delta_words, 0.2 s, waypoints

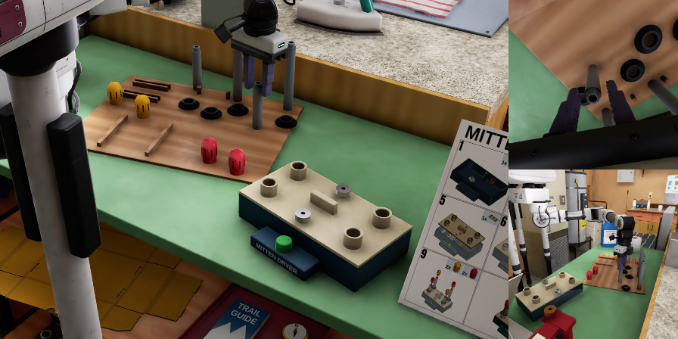R 21 663 1279, 0 100 0, -74 0 67, 35. Base. Camera 768, 1 56 83, 100 -2 0

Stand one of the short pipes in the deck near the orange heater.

R right 1 down 28 near 1 B500500500
